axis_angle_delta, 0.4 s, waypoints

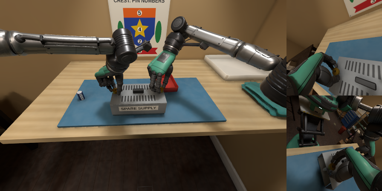R 534 -95 104, 1 0 -100, -67 74 -1, 23, tips 16 27 124, 24 66 125, 6 65 125, -10 43 56, -22 42 51. L 534 85 101, 1 -1 -100, -72 -69 0, 23, tips 15 -27 124, 24 -65 125, 6 -63 125, -10 -43 56, -22 -42 51. Base. Head -3 33. Camera 150 -5 394, 76 -4 -65, -5 -100 1

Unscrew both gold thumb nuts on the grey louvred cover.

right position: -0.2 0.0 -0.1; rotation: -0.01 -0.01 -1.00 49.6; gripper: 3.0; thumb: 0.0 -0.3 0.0; index: 0.0 0.3 0.0; middle: 0.0 0.4 0.0; ring: 0.0 -0.1 0.1; little: 0.0 0.0 0.0
left position: -0.1 0.1 -0.1; rotation: 0.01 0.01 -1.00 49.8; gripper: 3.3; thumb: 0.0 0.4 0.0; index: 0.0 -0.5 0.0; middle: 0.0 -0.6 0.0; ring: 0.0 0.1 0.6; little: 0.0 0.2 0.4
base: 0.0 0.1 0.0
head: -0.2 0.1
